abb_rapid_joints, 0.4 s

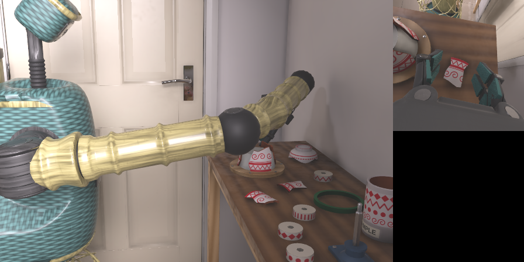R joints 99 1 92 62 130 109 -106, 712 220 56, -57 4 -82, 8 100 0, 76. Torso joints 379. Camera 458 -1226 459, 3 97 -25, 100 -3 0
MoveAbsJ [98.8,0.8,92.5,61.8,130.0,108.8,-106.1], vmax, fine, tool0;
g_MoveTo 76.3;
Set_torso [379.3];

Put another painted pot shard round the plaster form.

MoveAbsJ [98.3,0.9,92.2,61.8,129.6,108.3,-106.1], vmax, fine, tool0;
g_MoveTo 65.3;
